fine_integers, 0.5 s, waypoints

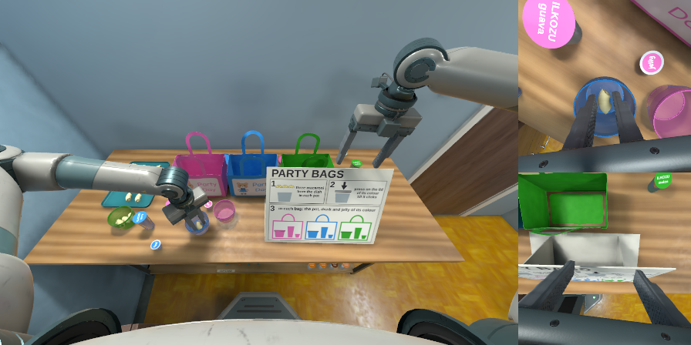R 501 -297 290, 0 0 -100, -14 -99 0, 96. L 421 234 29, 0 0 -100, 67 -74 0, 26. Base. Head 0 49. Camera 134 0 658, 66 0 -75, 0 -100 0
50147,-29660,28953,-31329,2247,-73,9619,42110,23381,2926,-29264,-11360,-31,2606,0,0,0,11,8491

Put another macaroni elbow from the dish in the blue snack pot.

50153,-29647,28954,-31337,2245,-74,9619,42313,23856,9373,-29315,-11232,-15,2606,-2,-13,1,9,8488
